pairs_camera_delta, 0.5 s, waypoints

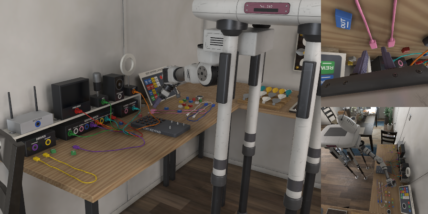R -35 -13 2114, -58 79 22, 4 30 -95, 34. Base. Camera 665, 1 -95 -30

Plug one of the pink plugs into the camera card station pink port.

position x=+0 y=+25 z=+9 rotation rx=+0.1 ry=+0.2 rz=+0.1 | base forward=+0 left=+0 turn_left=+0.0
